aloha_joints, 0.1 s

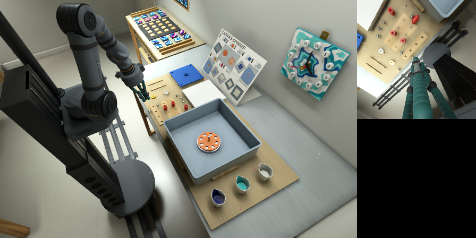R joints 58 -106 10 145 -31 22 71, 342 29 996, 19 0 -98, -8 -100 -2, 15. Torso joints 828. Base. Camera 228 -768 1737, 21 60 -77, 90 -43 -9
[1.009, -1.856, 0.171, 2.533, -0.541, 0.391, 1.245, 0.11, 0.828, 0.000, 0.000, 0.000]

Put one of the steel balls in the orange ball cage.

[1.004, -1.841, 0.176, 2.526, -0.538, 0.390, 1.231, 0.07, 0.828, 0.000, 0.000, 0.000]
